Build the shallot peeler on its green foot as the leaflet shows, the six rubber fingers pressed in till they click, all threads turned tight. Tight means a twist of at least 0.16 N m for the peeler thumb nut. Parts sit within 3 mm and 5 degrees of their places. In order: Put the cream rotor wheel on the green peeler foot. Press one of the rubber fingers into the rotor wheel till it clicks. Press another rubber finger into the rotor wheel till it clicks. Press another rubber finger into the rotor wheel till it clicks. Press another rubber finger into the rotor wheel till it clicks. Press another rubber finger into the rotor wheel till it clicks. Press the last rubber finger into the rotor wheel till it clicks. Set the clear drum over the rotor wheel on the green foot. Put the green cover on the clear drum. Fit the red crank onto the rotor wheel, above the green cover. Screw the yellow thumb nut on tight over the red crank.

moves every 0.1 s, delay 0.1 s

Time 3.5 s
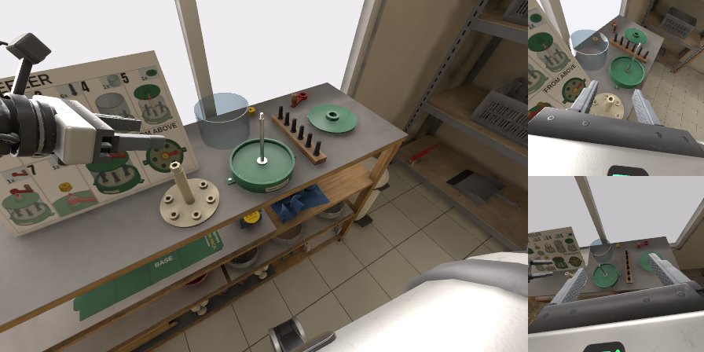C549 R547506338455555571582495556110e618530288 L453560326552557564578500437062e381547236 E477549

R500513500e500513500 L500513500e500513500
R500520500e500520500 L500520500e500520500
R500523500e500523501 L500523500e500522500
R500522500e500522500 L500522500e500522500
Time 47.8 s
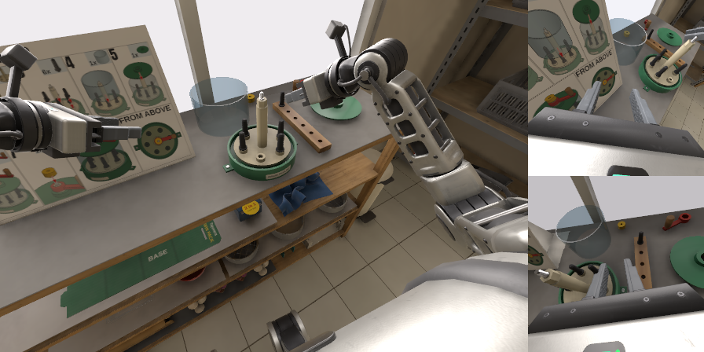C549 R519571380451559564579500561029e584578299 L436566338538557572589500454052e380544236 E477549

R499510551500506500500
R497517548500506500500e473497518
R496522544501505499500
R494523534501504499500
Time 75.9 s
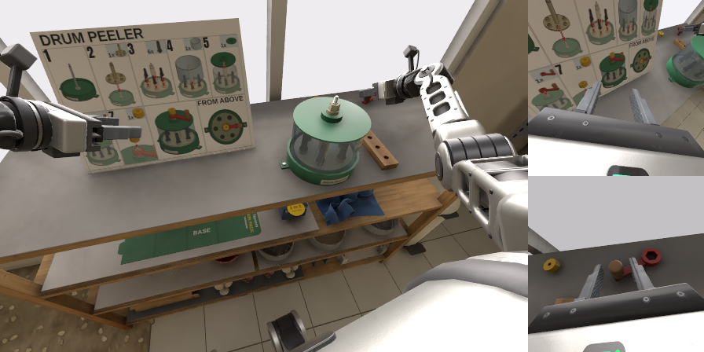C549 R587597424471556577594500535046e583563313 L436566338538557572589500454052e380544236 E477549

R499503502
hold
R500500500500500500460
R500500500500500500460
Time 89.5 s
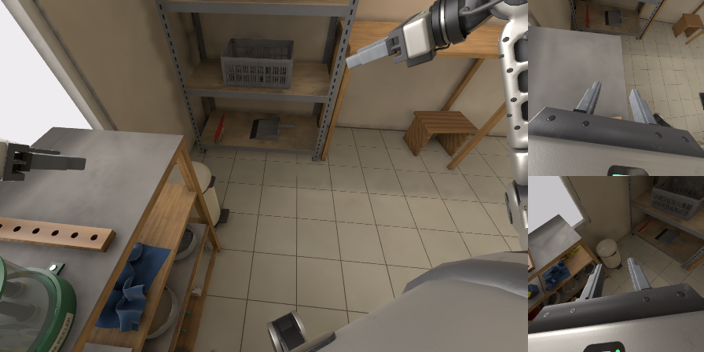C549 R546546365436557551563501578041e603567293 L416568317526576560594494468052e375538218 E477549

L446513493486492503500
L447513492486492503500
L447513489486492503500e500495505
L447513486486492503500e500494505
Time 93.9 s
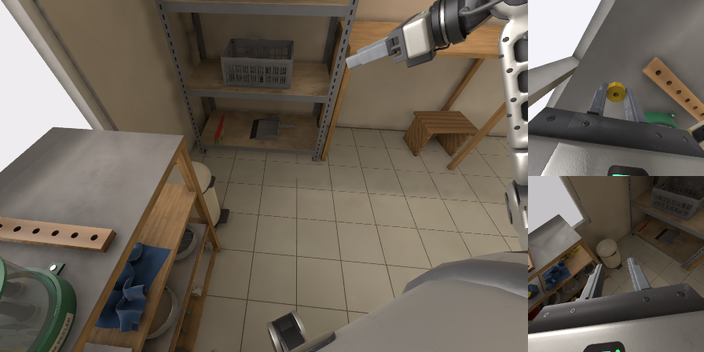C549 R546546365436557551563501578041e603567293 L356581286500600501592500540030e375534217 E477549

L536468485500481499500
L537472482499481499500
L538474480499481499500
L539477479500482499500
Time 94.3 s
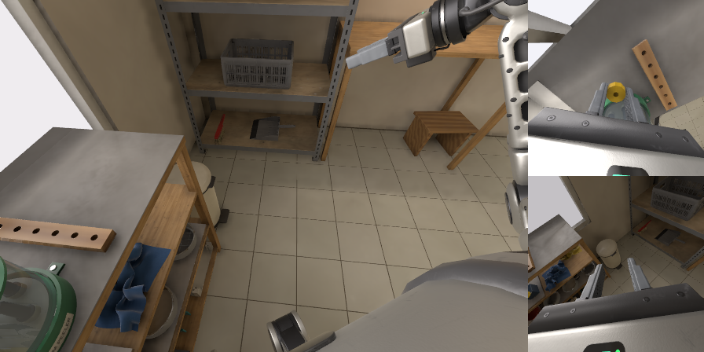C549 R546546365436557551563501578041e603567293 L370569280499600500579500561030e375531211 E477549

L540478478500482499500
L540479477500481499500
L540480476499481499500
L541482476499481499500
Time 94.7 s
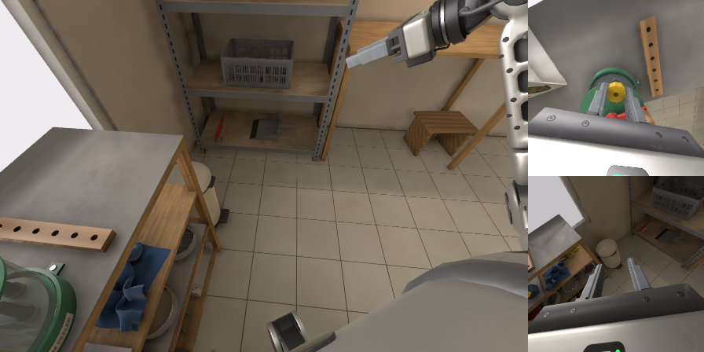C549 R546546365436557551563501578041e603567293 L388560270499600501559499581030e375529203 E477549

L540485477500482499500
L533492480500484499500
L525500485499488499500
L514503493499493499500
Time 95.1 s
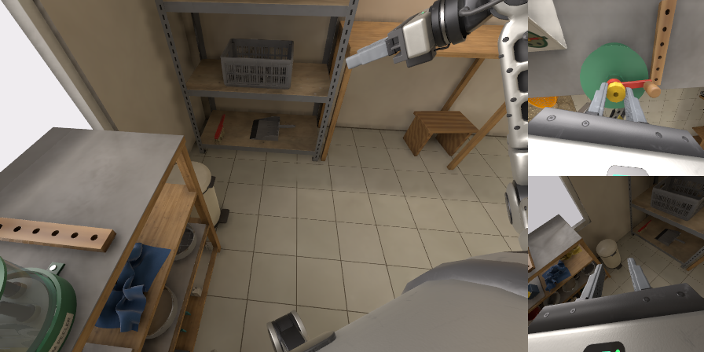C549 R546546365436557551563501578041e603567293 L403555261499600501537499593030e375527200 E477549

L505502498500498499500
hold
L500500500
E502500
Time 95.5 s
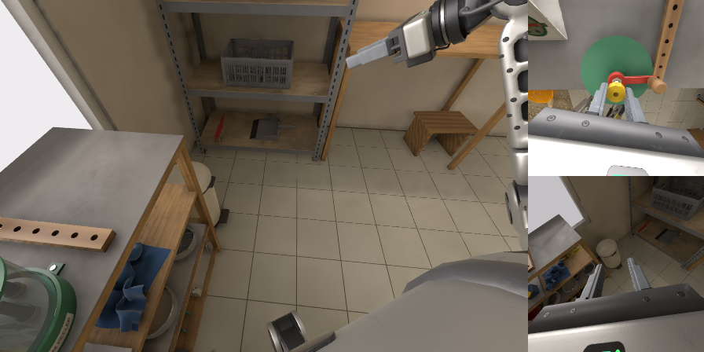C549 R546546365436557551563501578041e603567293 L405556259500600501533499594030e376527199 E477549

E516498
E541496
E574492
E606489
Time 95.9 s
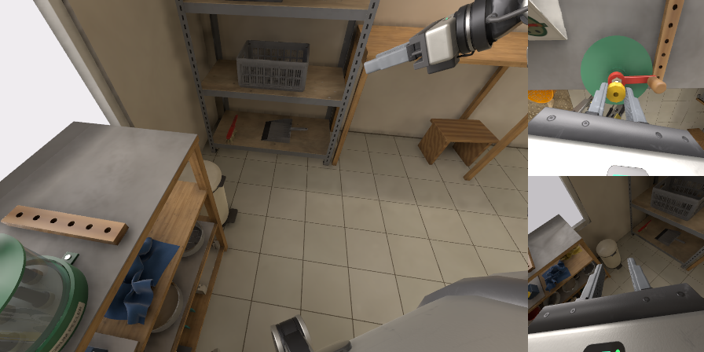C548 R565546357444557560573501568041e611567277 L410556273500600500546499589030e372527217 E486548

E630486
E644485
E647485
E637486
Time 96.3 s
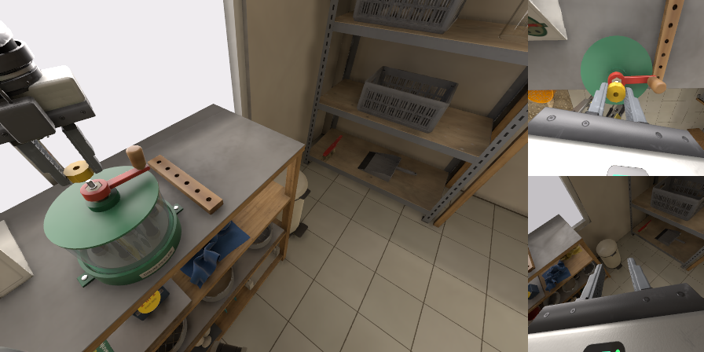C545 R619547309481557580597501523041e620568217 L443557311500600500584499555030e382528281 E515545

E617488
E587491
E552494
hold
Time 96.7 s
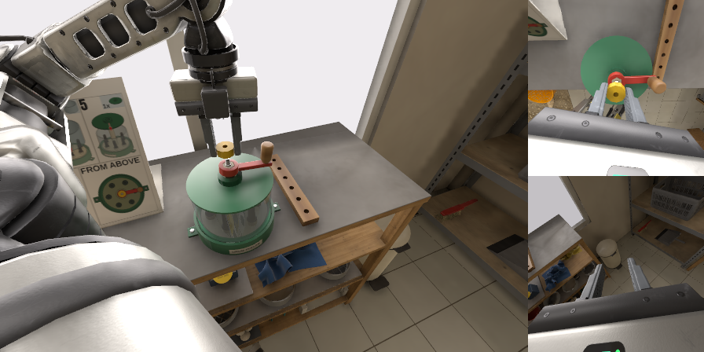C542 R643548241522557579596501473041e599569160 L490558329501600500600499506030e423530332 E544542

hold
hold
hold
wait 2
L501505501
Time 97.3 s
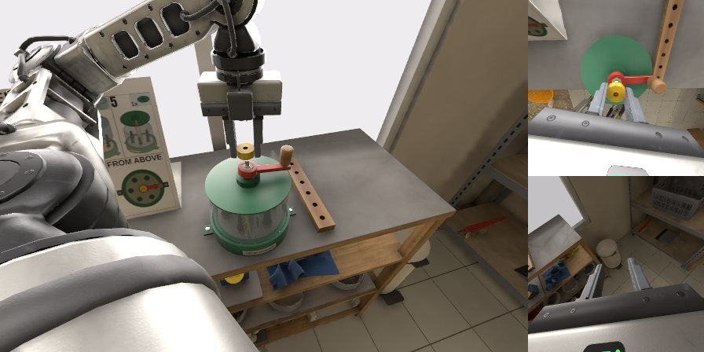C542 R643548237524557578595501470041e597569157 L494558329501600500600499503030e426530334 E546542

L501509501
L501511501
L501510500500503500500
L500506500500521500500
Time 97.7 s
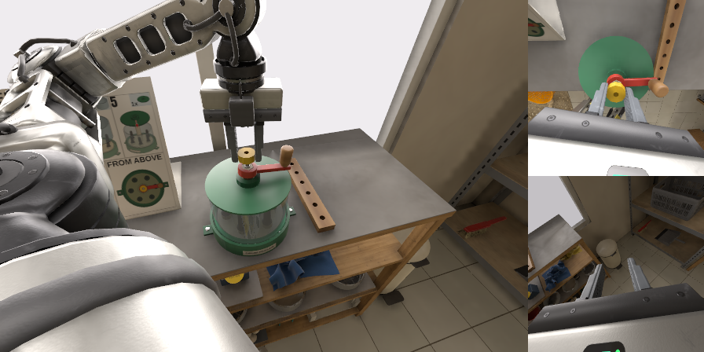C542 R643548237524557578595501470041e597569157 L494562329500600500600500503030e426530334 E546542

L500502500500541500500e499498499
L501502500499551500500
L501502500499552500500
L500502500499552500500
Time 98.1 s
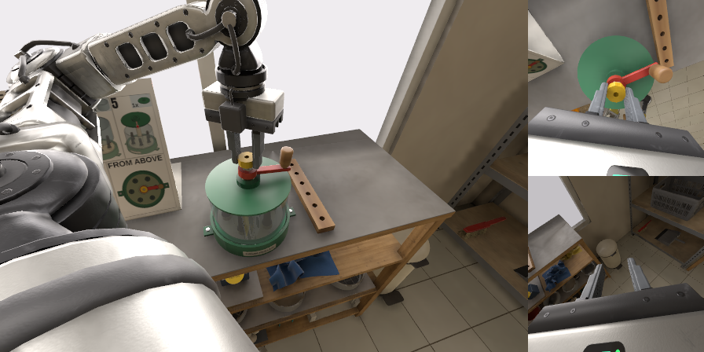C542 R643549237525557578595501470041e596570157 L494563329500600500589500455030e426531334 E546542

L500501500499552500500
L500501500499552500500
L500501500499553500500
L500501500499553500500
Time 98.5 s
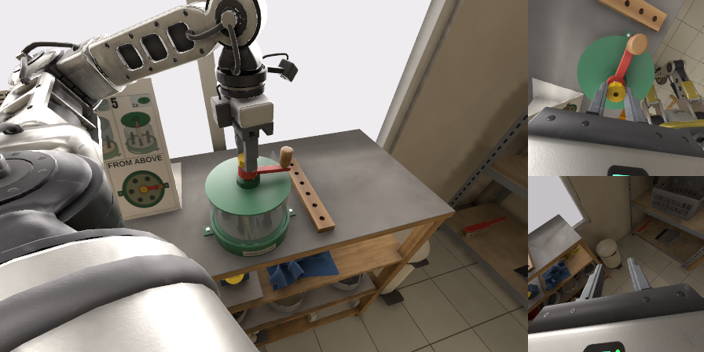C542 R643549237524557578595501470041e596570157 L494563329500600500522500403030e426531334 E546542

L500501500499552501500
Re501500500 L500501501499552501500e501498501
L500501501499552501500
L500501501499552501500
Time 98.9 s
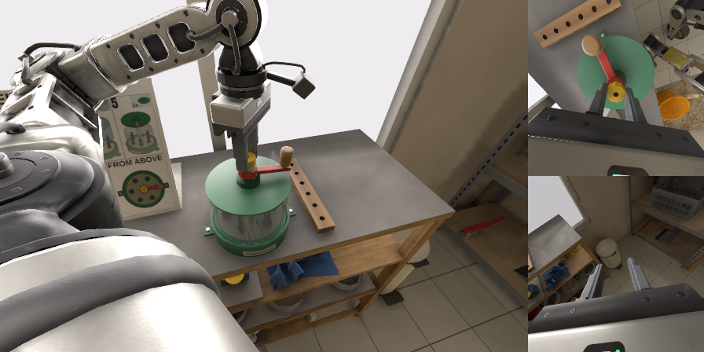C542 R643549237525557578595501470041e596569157 L494563329500600500447500415030e426531334 E546542

L500501501499552501500
L500501501500552501500
L500501501500552501500
L500501501500552501500
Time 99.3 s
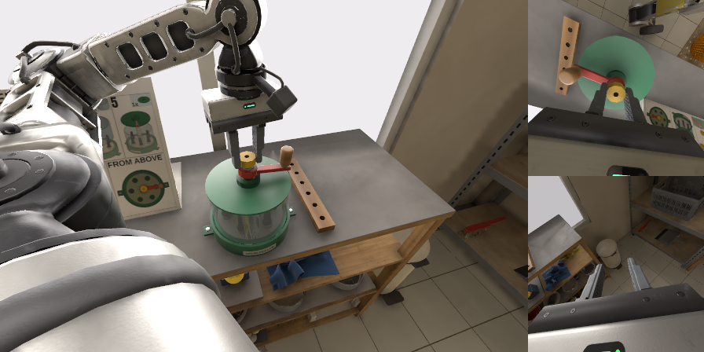C542 R643548237525557578595501470041e596569157 L494563329500600500403500477030e426531334 E546542

L500501501500552501500
L500501501500553501500
L500501501500553501500
Re501500500 L500501501500552501500e501498501
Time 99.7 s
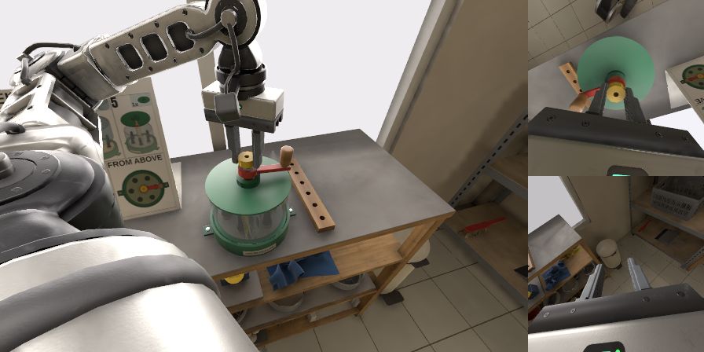C542 R643549237525557578595501470041e596569157 L494563329500600500415500552030e426532334 E546542

L500501501500552501500
L501501501500552501500
L501501501500548501500
L501501501501530500500
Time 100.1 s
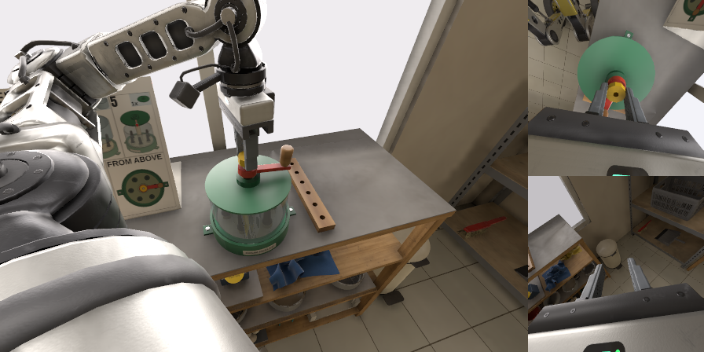C542 R643548237524557578595501470041e597569157 L494563329500600500467500594030e426531334 E546542

L501501501501511500500
hold
hold
L501501501500500501510
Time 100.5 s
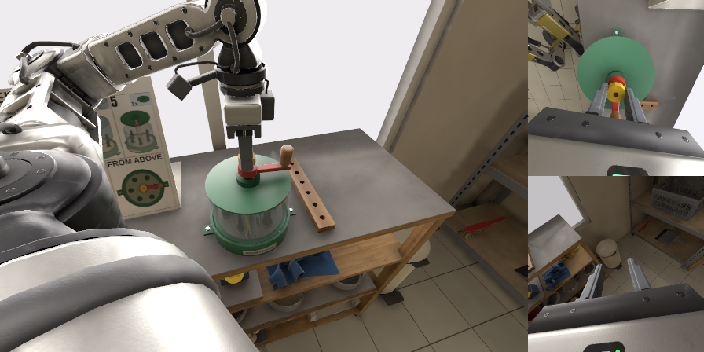C542 R643548237525557578595501470041e597569157 L494563329500600500493500600030e426531334 E546542

hold
hold
hold
L499499500501496500500
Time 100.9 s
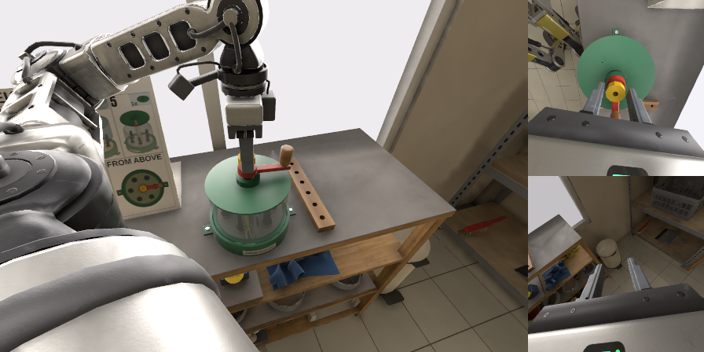C542 R643548237524557578595501470041e597569157 L494563329499600500493500600040e426531334 E546542

L500499500501477500500
L500500500500456500500
L500500500500446500500
L500500500501445500500
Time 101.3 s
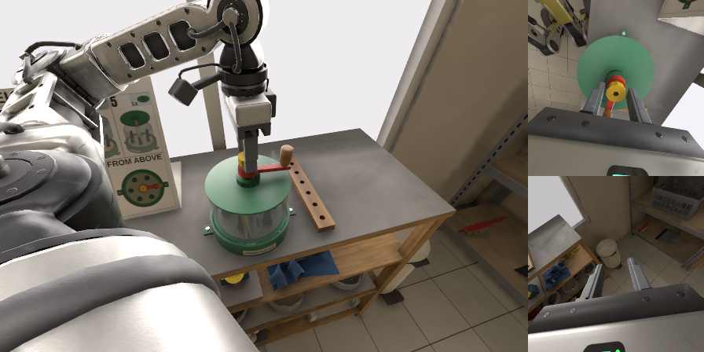C542 R643548237524557578595501470041e597569157 L494563329499600500451499587040e426531334 E546542

L500500500501445500500
L500500500500445500500
L500500500500444500500e499497499
L500500500500444500500
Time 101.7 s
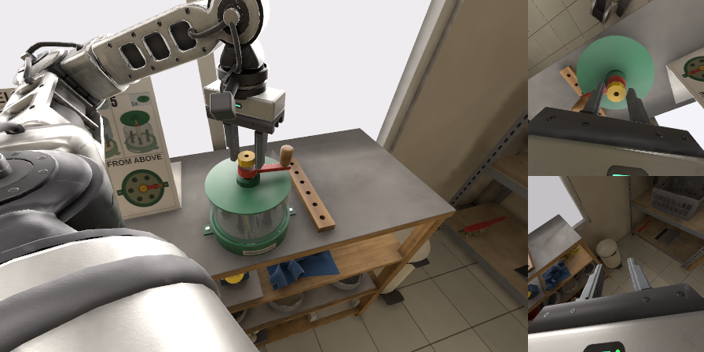C542 R643548237524557578595501470041e597569157 L494563329499600500406499533040e427531335 E546542

L500500500500445500500
L500501500500445500500
L500500500501445500500
L500500500501445500500
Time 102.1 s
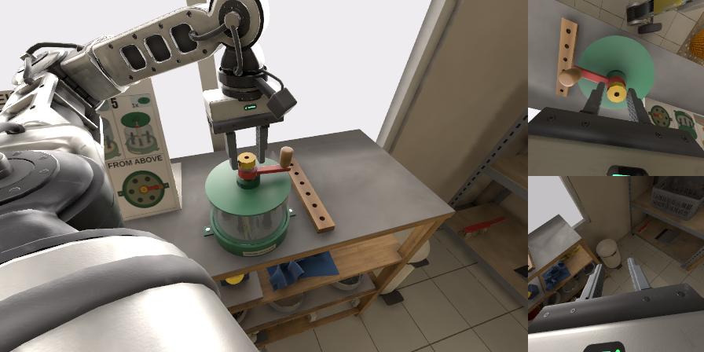C542 R643549237524557578595501470041e596570157 L494564329499600499418499443040e426531334 E546542

L500500500500444500500
L500500500500444500500
L500500500500445500500
L500500499501445500500
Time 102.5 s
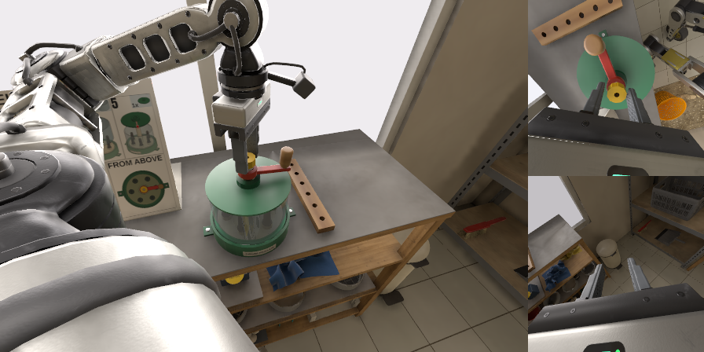C542 R643549237524557578595501470041e596570157 L494564329499600499487499401040e426531334 E546542

L500500500501445500500
L500500500500445500500
Re501500500 L500500500500444500500e499496499
L500500500500444500500
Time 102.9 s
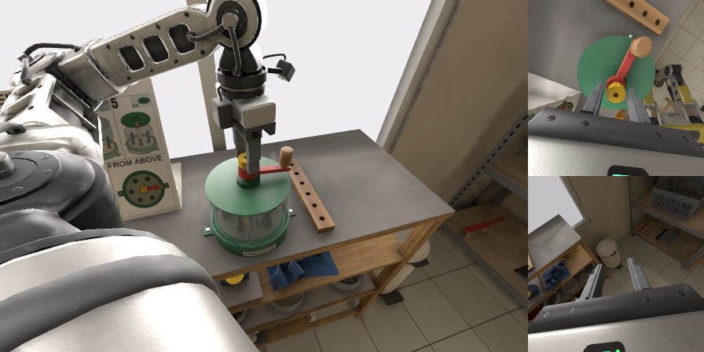C542 R643549237524557578595501470041e596570157 L494564329500600499556500417040e426532334 E546542

L500499500500445500500
L500500500500445500500
L500500500500445500500
L500500500500445501500
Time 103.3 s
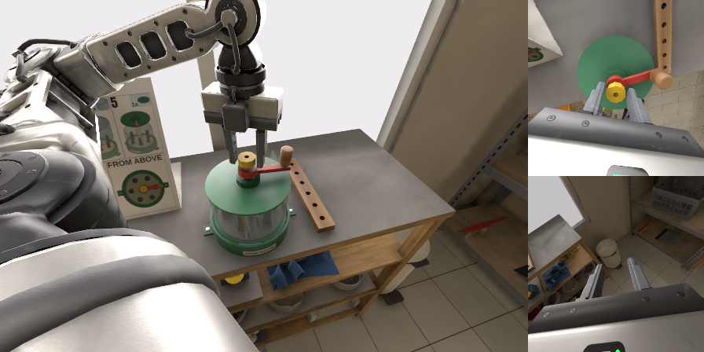C542 R643549237525557578595501470041e596569157 L494563329501600500600499497040e425530334 E546542

L500500500500444501500
L500500500501446500500
L500500500501455500500
L500500500500466500500
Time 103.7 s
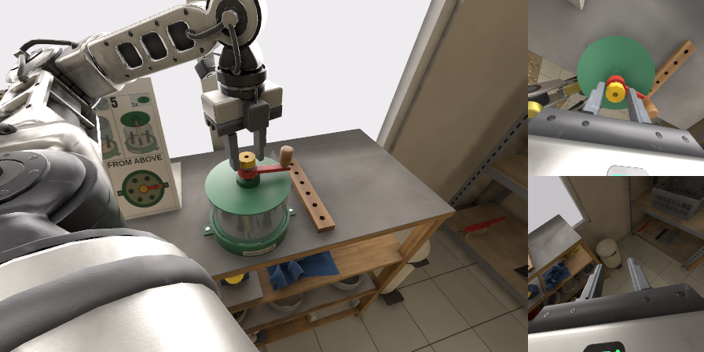C542 R643549237525557578595501470041e596569157 L494563329500600501571500570040e425530334 E546542

L501500500500481500500
L500500500
hold
L500500500500501500460
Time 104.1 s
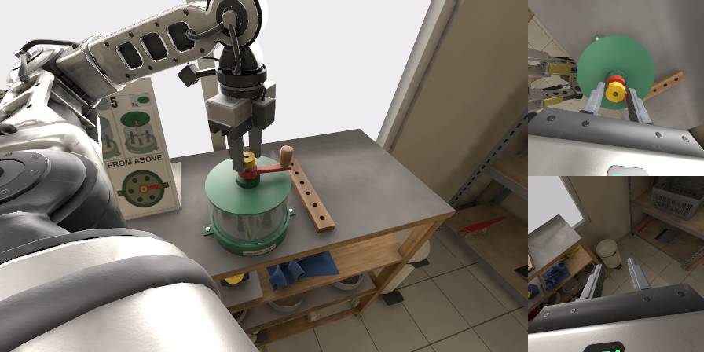C542 R643549237524557578595501470041e596569157 L494563329500600501553500585040e426530334 E546542

hold
L500500500500500500500
hold
L500500501500504500500
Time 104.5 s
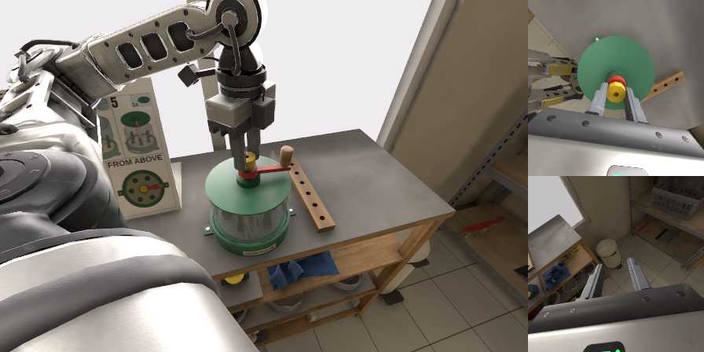C542 R643549237524557578595501470041e596569157 L494563329500600501553500585030e426530334 E546542

L501500501500522500500
L501500501500542500500
L501500501500552500500
Re501500500 L501500501499554500500e499497499
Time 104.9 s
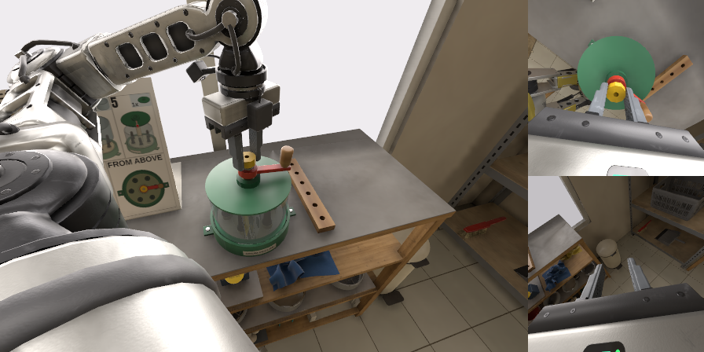C542 R643549237525557578595501470041e596569157 L494563329500600501577500564030e426531334 E546542

L501500501499554500500
L501500501499554500500
L500500501499555500500
L501500501499555500500
